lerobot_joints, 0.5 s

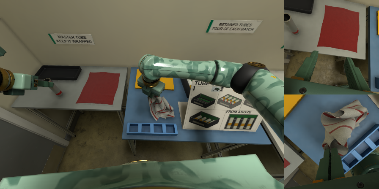R joints 71 23 -86 99 98 -110 151, 435 -76 203, 12 -6 -99, -62 -78 -3, 2. L joints 28 83 -30 126 83 -69 52, 440 367 323, 57 -12 -81, -19 -98 1, 52. Torso joints 472. Base. Camera 102 -6 680, 58 -5 -81, -8 -100 0
{"right_j1.pos": 71.2, "right_j2.pos": 22.8, "right_j3.pos": -86.5, "right_j4.pos": 99.4, "right_j5.pos": 97.8, "right_j6.pos": -109.9, "right_j7.pos": 150.6, "right_grip.pos": 2, "left_j1.pos": 27.9, "left_j2.pos": 83.0, "left_j3.pos": -30.2, "left_j4.pos": 125.8, "left_j5.pos": 83.2, "left_j6.pos": -69.4, "left_j7.pos": 52.4, "left_grip.pos": 48, "t1.pos": 472.1, "forward.pos": 0.0, "left.pos": 0.0, "turn_left.pos": 0.0}

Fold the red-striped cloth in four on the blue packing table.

{"right_j1.pos": 80.0, "right_j2.pos": 30.8, "right_j3.pos": -79.6, "right_j4.pos": 110.1, "right_j5.pos": 107.4, "right_j6.pos": -115.2, "right_j7.pos": 119.2, "right_grip.pos": 5, "left_j1.pos": 27.9, "left_j2.pos": 83.0, "left_j3.pos": -30.3, "left_j4.pos": 125.8, "left_j5.pos": 83.2, "left_j6.pos": -69.6, "left_j7.pos": 52.5, "left_grip.pos": 48, "t1.pos": 472.1, "forward.pos": 0.0, "left.pos": 0.0, "turn_left.pos": 0.0}
